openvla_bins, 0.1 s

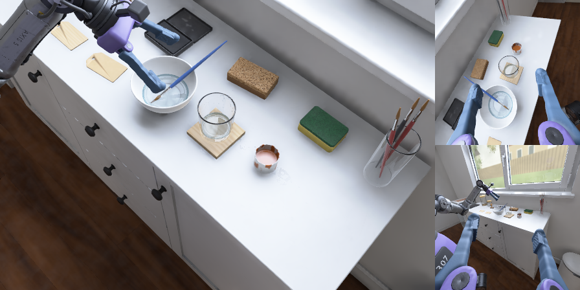R -55 400 369, 10 -82 56, 92 30 27, 100. L -98 -153 791, 67 46 58, -16 85 -49, 100. Camera 1638, 2 -50 -87

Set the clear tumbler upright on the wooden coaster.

128 128 128 128 128 128 255 128 128 128 128 128 128 255
